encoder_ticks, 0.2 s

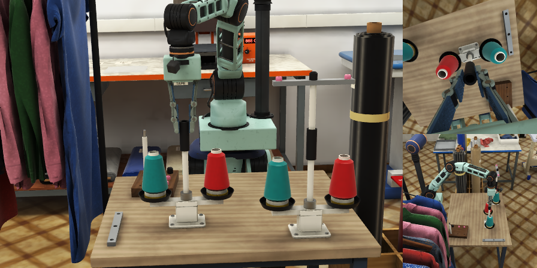R joints -3 35 -32 65 18 85 -27, 580 -152 281, 0 0 -100, 0 -100 0, 25. Torso joints 230. Base. Camera 2078 -131 656, -97 2 -26, 2 100 -2
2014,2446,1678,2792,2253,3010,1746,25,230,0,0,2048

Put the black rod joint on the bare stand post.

2011,2446,1680,2807,2253,2994,1745,15,230,0,0,2048
